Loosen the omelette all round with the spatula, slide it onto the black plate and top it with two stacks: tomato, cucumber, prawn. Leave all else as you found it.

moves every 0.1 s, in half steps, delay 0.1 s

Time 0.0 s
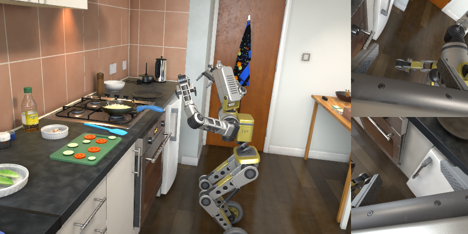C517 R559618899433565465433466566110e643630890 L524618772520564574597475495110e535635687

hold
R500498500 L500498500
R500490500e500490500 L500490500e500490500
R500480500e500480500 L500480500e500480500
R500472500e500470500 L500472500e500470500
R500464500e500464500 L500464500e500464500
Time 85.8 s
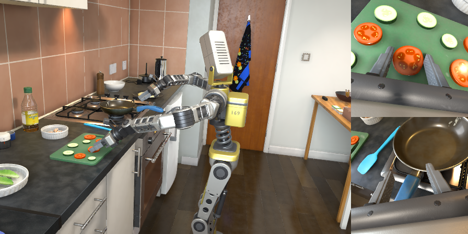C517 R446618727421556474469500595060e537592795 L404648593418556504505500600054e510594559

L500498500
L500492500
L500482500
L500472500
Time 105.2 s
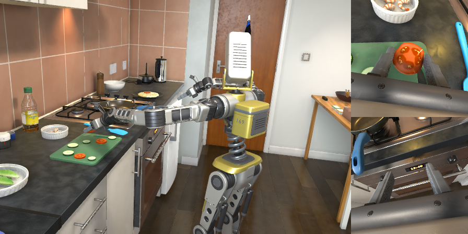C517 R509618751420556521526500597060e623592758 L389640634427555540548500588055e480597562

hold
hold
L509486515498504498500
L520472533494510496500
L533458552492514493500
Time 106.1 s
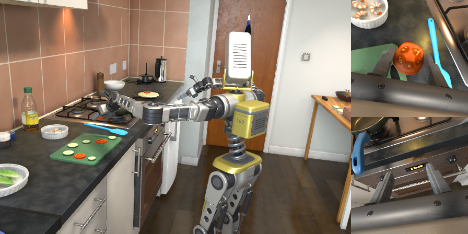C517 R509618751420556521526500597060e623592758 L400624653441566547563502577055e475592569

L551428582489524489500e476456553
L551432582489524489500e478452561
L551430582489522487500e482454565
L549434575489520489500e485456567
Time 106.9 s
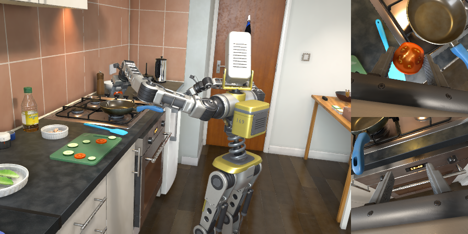C517 R509618751420556521526500597060e623592758 L419598683466580550584500555055e469574594

L504494506
hold
hold
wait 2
L498502498
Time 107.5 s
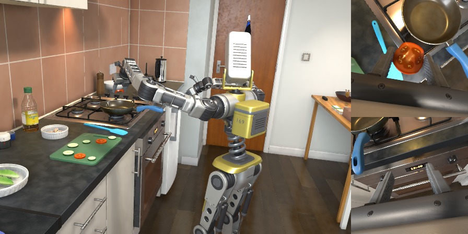C517 R509618751420556521526500597060e623592758 L420597684467580550584500554055e469574595

hold
hold
hold
B502500498
B509500491
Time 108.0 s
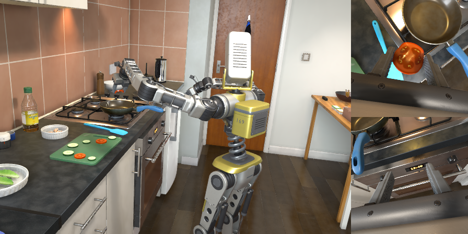C517 R509617751420556521526500597060e623592758 L420597684467580551584500554055e469574595

B518500482
B528499472
R500502504 L500502506 B536499463
R502502504 B544498455
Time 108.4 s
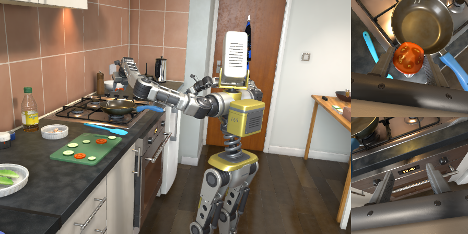C517 R511617765422556528534500594060e625592764 L417597706471580553588500547055e458574613

L500500504 B551498448
B557497442
L500502504 B562496437
B565496434
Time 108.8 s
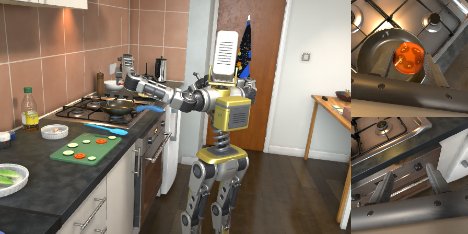C517 R520618796428556541549500587060e632592774 L416597754481580557595500532055e441574655

B568496431
L502500502 B569496430
B568495430
B566495432
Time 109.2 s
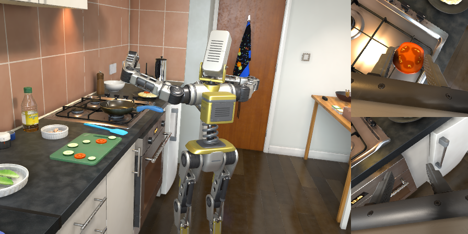C517 R537618831438556555566500575060e642592786 L426597812493580560599500511055e431574710

B564496435
B560497439
L498498498 B554497445
B547498451
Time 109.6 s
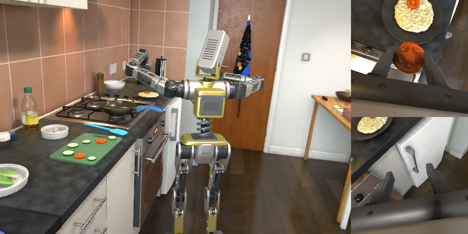C517 R558618858449556566579500561060e653592794 L446598860505580560600500492055e431574759

L500496496 B540498459
L498498496 B532499467
B524500476
R498498498 L498498496 B514500485
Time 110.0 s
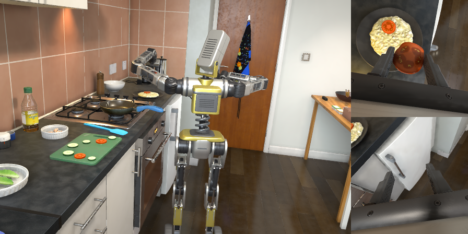C517 R572618871456556570585501552060e659592798 L461597885511580559598500482055e435574786

R496498498 L496498496
hold
hold
hold
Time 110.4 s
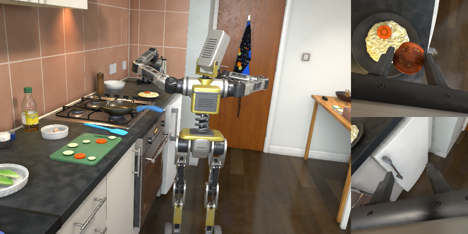C517 R573617872457556571586500552060e660592798 L462597886511580559598500481055e435574788

hold
hold
L500500498
hold
hold
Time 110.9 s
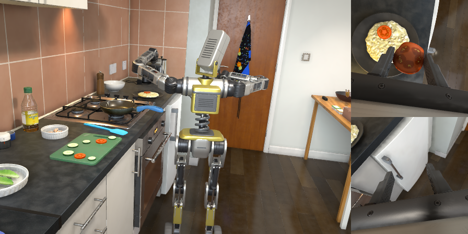C517 R573618872457556571586500552060e660592798 L462597886511580559598500481055e435574788

L500502500
L496516506504496500500
L489536511508492501500
L481558519514486499500
L476574522518482499500
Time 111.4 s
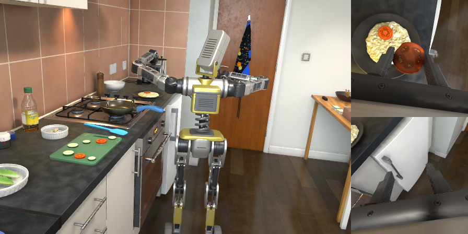C517 R573618872457556571586500552060e660592798 L460602888509577563599501485055e433577786

L472586526520478499500
L470592530522476499500
L470596528524476500500
L472594526522478499500
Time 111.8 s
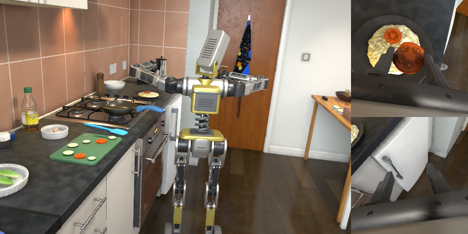C517 R573618872457556571586500552060e660592798 L454621894497566575600502502055e431585785

L479586521518482499500e503530512
L483574517514486499500e505524512
L489558509510492499500
L494544504504496500500
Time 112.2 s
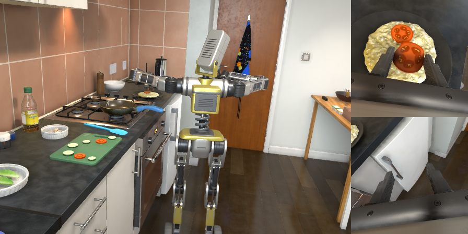C517 R573618872457556571586500552060e660592798 L450639898488557581599500514055e431592788

L496526502502498500500
L498514502502498500517
hold
hold
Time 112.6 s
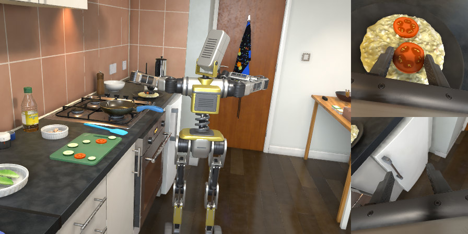C517 R573618872457556571586500552060e660592798 L449645898487555582599500516072e432594788

hold
L500498500
L500490500
L502478498500502500500
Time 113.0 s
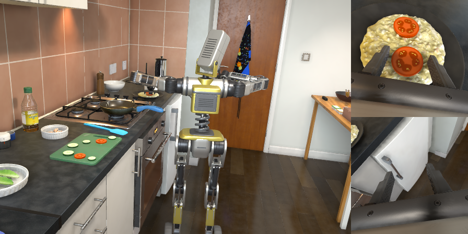C517 R573618872457556571586500552060e660592798 L449644898487555582599500516072e432593788

L506462494500504500500
L513450489500506500500
L525438480498512500500
L534430472498516500500
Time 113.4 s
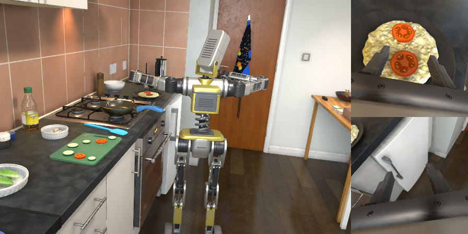C517 R573618872457556571586500552060e660592798 L451635897490555583599500512072e430590785

L538432469500518500500e488474471
L538438469500518500500
L532450472500516500500
L523464480500512500500
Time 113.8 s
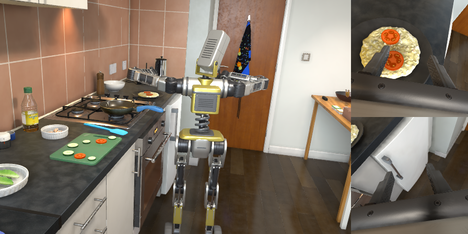C517 R573618872457556571586500552060e660592798 L459621890501556583600500499072e427586779

L513482491
hold
hold
hold
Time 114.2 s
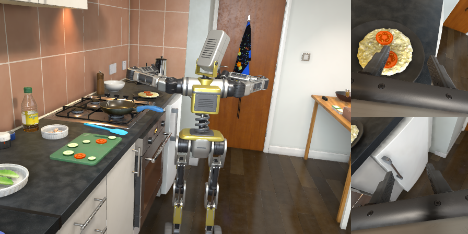C517 R573618872457556571586500552060e660592798 L462618888504556583600500495072e427586778

hold
B495500505
B487500514
L498498496500502500500 B478500524
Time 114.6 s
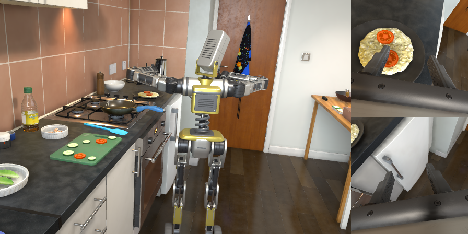C517 R570618871456556570585501553060e658592798 L459618885502556583600500497072e426586773

L496498494 B469499533
R498498498 L496498496500500500500 B461498542
R498498498 B454498551
L500498496 B448497558
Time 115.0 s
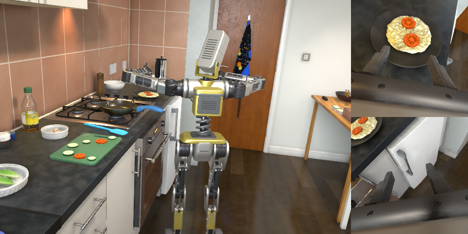C517 R554618856447556564578500563060e650592795 L442618856493556582600500509072e423586741

B442497563
R500500498 B437496568
B434496572
L500498498 B432495575
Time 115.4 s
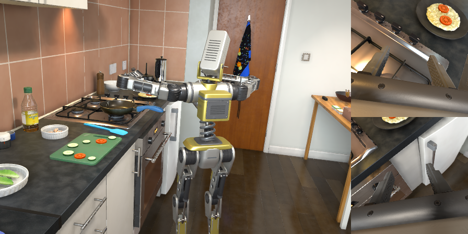C517 R531618827436556552563500578060e638592787 L421618804476556579596500529072e427586688

B431495576
B431495576
B433495574
B436495571
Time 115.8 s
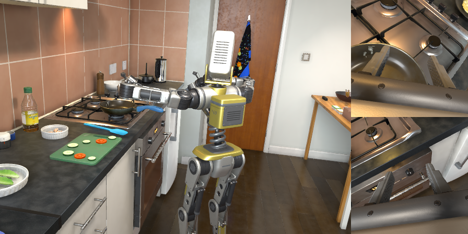C517 R514618790425556536544500590060e627592776 L412618742459556572587500550072e444586631

R500500502 B439496567
B444497561
B450498555
R502500502 L500502504 B457498548
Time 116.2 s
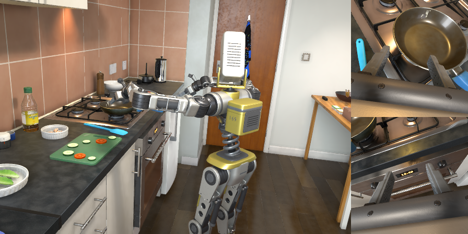C517 R506617757420556521526500597060e620592765 L415617691446556563576500565072e467586588

B464499539
B472499530
R500502504 L500502504 B481500521
B490500511
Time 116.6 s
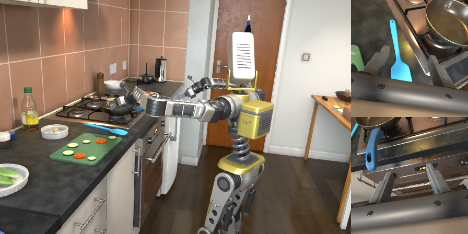C517 R505617740418556514516500599060e617592759 L421617666440556557569500573072e482586568

L500502506
R500502502
hold
hold
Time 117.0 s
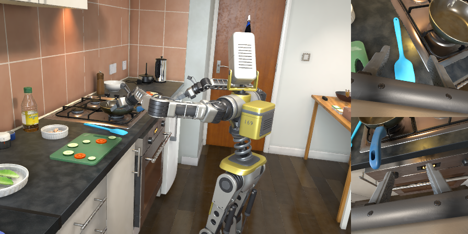C517 R505618740418556513516500599060e617592759 L421618665440556557569500573072e483586568

hold
L491504481500496500490
L479510460500490500500
L466514436500484500500
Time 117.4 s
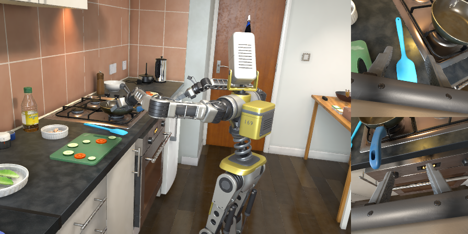C517 R505618740418556513516500599060e617592759 L419619661438556555566500575062e484587565

L457518419500478502500
L450520404502476502500
L447524398502474500500
L445524394500472500500
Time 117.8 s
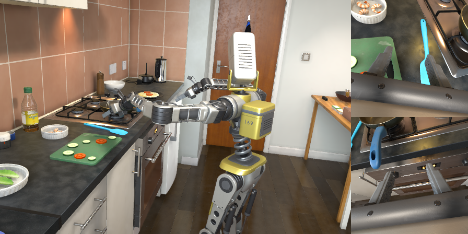C517 R505618740418556513516500599060e617592759 L409623641429555543552500586062e489592557

L445522394500472502500
L445524394500474502500
L445524394500474502500
L447524394500472502500
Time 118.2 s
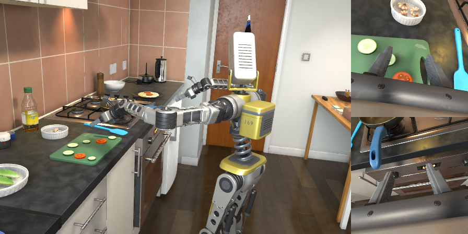C517 R505618740418556513516500599060e617592759 L397628618421554528534501594062e493595552

L447524394500472500500
L447522392500472500500
L449522394500474502500
L452522403500476502500
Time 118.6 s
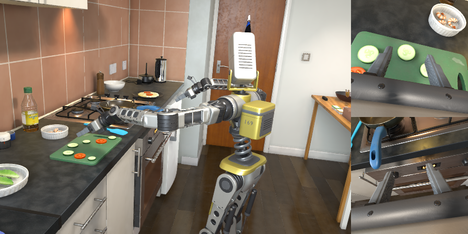C517 R505618740418556513516500599060e617592759 L386633594416554511514500599062e493596551

L456520413500478502500
Re500500498 L467514432500482502500e489492511
L477510450500486500500
L488504473
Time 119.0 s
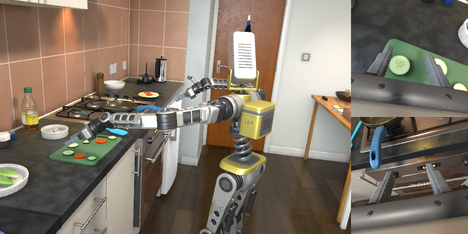C517 R505617740418556513516500599060e617592759 L379637579415553500500500600062e492595553

L497504492500498500500
hold
hold
hold
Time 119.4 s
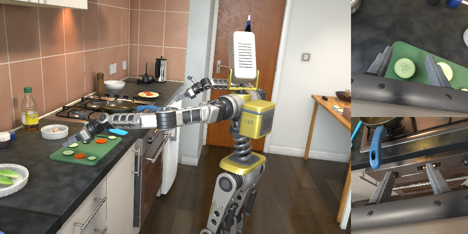C517 R505618740418556513516500599060e617592759 L378637578415553499499500600062e491595553

hold
hold
L500500502
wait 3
L500512500500504500500
L502524498500508500500
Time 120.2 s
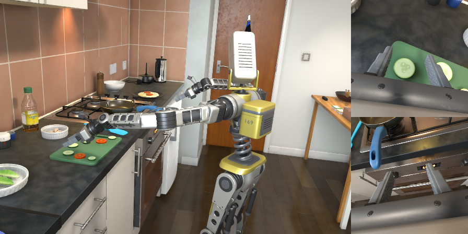C517 R505618740418556513516500599060e617592759 L378637578415553500500500600062e491595553

L502532498500508500500
L502534498500506500500
L500532500500504500500
L500526500
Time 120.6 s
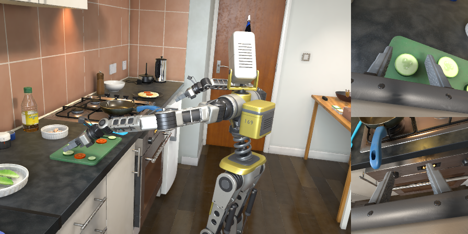C517 R505618740418556513516500599060e617592759 L379644578415553504505500600062e491596554

L500520500
L500514500
L500508500
hold
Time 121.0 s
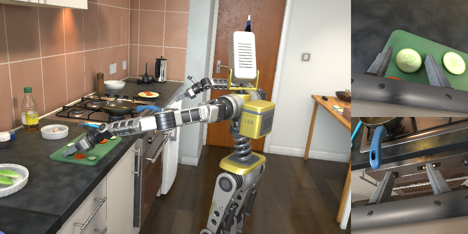C517 R505618740418556513516500599060e617592759 L378648577415553504505500600062e490597554

hold
L500500502500500500486
hold
L500500500
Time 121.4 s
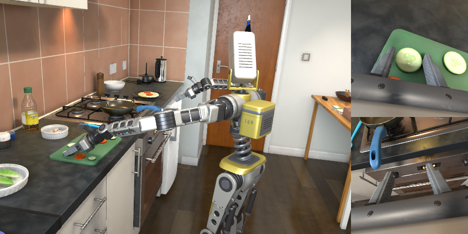C517 R505618740418556513516500599060e617592759 L378648578415553504505500600048e490597555

hold
hold
hold
hold
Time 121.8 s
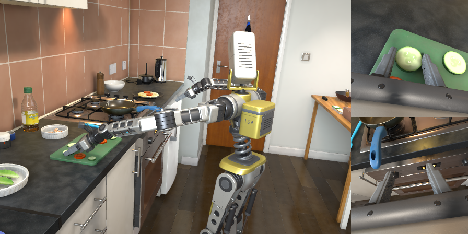C517 R505618740418556513516500599060e617592759 L378648578415553504505500600048e490597555

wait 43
L500498500
L500490500
L500482500
L500472500
L500468500
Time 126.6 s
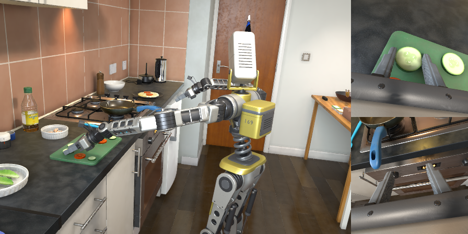C517 R505618740418556513516500599060e617592759 L378646578415553504505500600048e491596554

L500470500
L500476500
L500488500
L500496500
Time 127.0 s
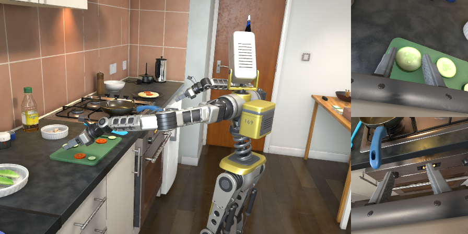C517 R505618740418556513516500599060e617592759 L378640578415553504505500600048e492596553

hold
hold
L509492519500504500500
L519486539500510500500
L532478560500514500500
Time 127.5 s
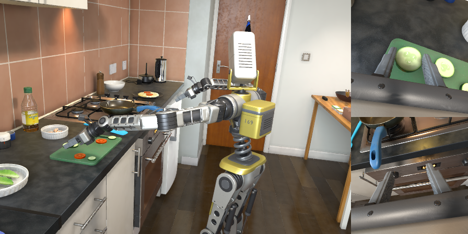C517 R505618740418556513516500599060e617592759 L380638580415553506507500600048e493596552

L541474575500518498500
L546466591500522498500
L550464598500524498500
L551464602498524498500
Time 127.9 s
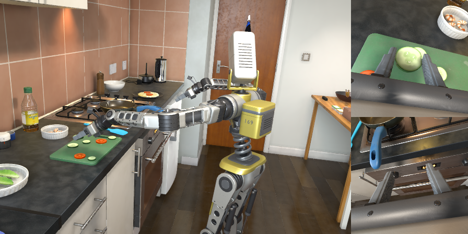C517 R505618740418556513516500599060e617592759 L389632598418554518522500598048e495595549

L553464602498524498500
L553464602500524498500
L551466600500524498500
L548468593500522498500
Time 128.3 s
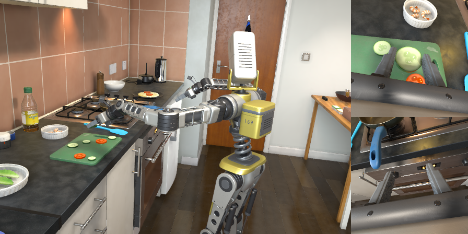C517 R505618740418556513516500599060e617592759 L400624620423555532538500592048e493594552

L544468583500520498500e487486521
L536476565500516498500e489486517
L525484546500512500500e493488514
L512492525
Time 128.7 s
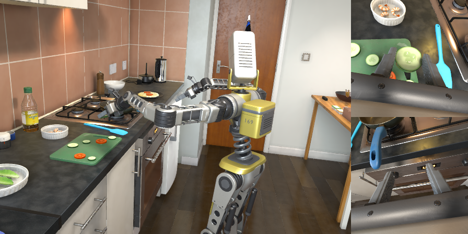C517 R505618740418556513516500599060e617592759 L409618636428556542551500586048e490592555

L503496508
hold
hold
hold
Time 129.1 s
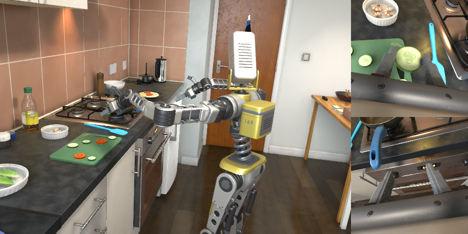C517 R505618740418556513516500599060e617592759 L410618638429556543552500585048e490591555

hold
B503500497
B509500490
B517500481
L498502506 B526499470
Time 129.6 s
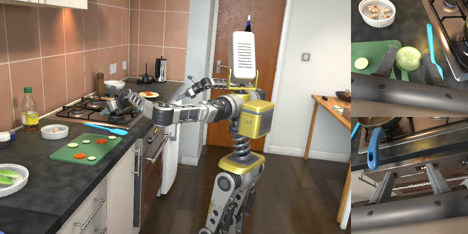C517 R506617744418556515519500598060e618592760 L407617646430556545554500584048e485591561

R500502504 B535498460
B543498451
L500500504 B550498444
R500502502 B556497437
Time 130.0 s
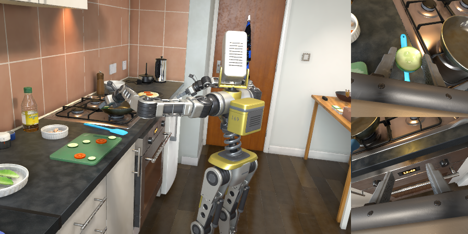C517 R510617769421556527533500595060e624592768 L398618686437556555566500575048e463591590

L500500504 B561496431
B565496426
R502500502 B567495423
B569495421
